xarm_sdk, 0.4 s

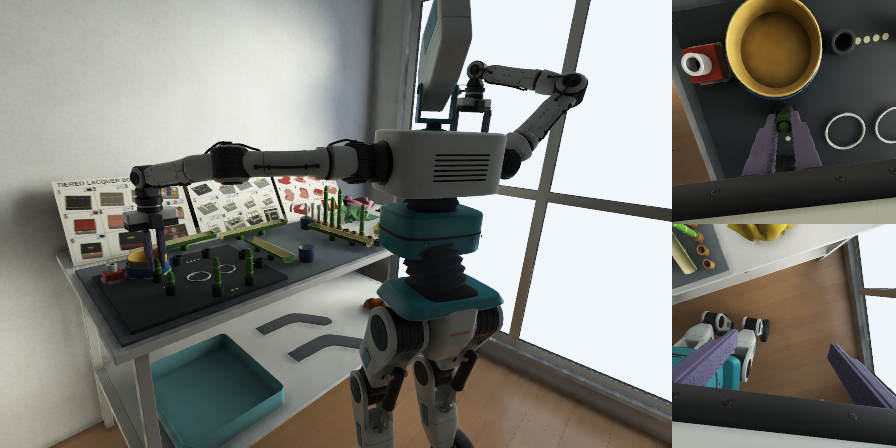R 300 -322 1225, 0 0 -100, 0 -100 0, 128. L 270 760 873, 0 0 -100, 42 -91 0, 19. Base. Camera -771 600 1285, 90 -34 -28, -34 -94 3
right.set_servo_cartesian([299.8, -322.4, 1224.7, 180.0, -0.1, -0.1])
right.set_gripper_position(850)
left.set_servo_cartesian([270.5, 760.2, 872.8, -179.9, 0.0, 24.8])
left.set_gripper_position(124)
base.move(0.0, 0.0, 0.0)

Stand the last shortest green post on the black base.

right.set_servo_cartesian([300.0, -322.5, 1224.6, 180.0, 0.0, -0.1])
left.set_servo_cartesian([270.5, 760.3, 866.9, -179.9, -0.1, 24.8])
left.set_gripper_position(0)
